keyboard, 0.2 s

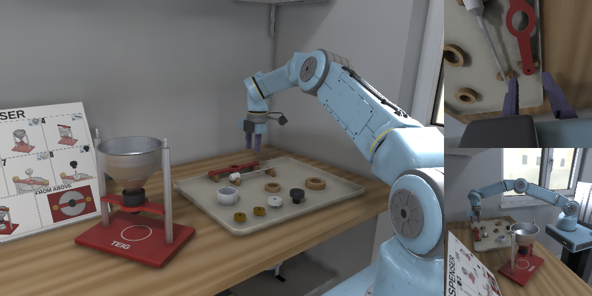R 112 350 1116, 0 100 0, -55 0 84, 34. Base. Camera 441, 0 30 95, 100 -1 0

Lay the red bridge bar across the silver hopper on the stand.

> w1
